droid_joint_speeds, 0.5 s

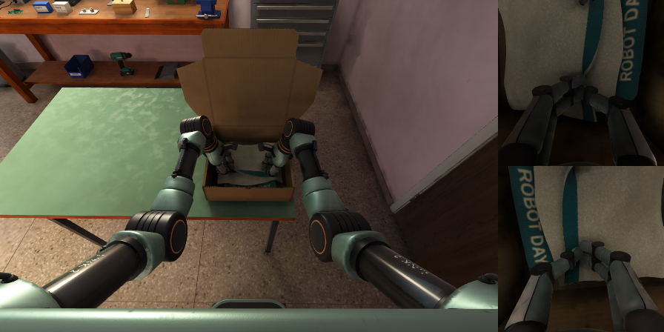R joints 34 -10 57 11 -86 6, 603 -66 42, 6 34 -94, 100 -3 6, 0, tips 0 -6 145, 12 6 147, -12 5 146. L joints 34 -9 58 11 -87 5, 605 74 49, 7 -34 -94, -100 -1 -7, 0, tips 0 -2 140, 12 -1 143, -12 2 142. Torso joints 761. Base. Head 0 54. Camera 127 0 732, 58 0 -81, 0 -100 0

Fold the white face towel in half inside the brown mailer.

[-0.02, -0.01, 0.08, -0.01, -0.05, 0.01, 1.00, 0.000, 0.050, -0.029, 0.000, -0.039, -0.020, 0.000, -0.040, -0.020, -0.01, -0.01, 0.07, -0.01, -0.05, 0.01, 1.00, 0.000, 0.000, 0.000, 0.000, 0.000, 0.000, 0.000, 0.000, 0.000, 0.000, 0.000, 0.000, 0.000, 0.00, 0.00]
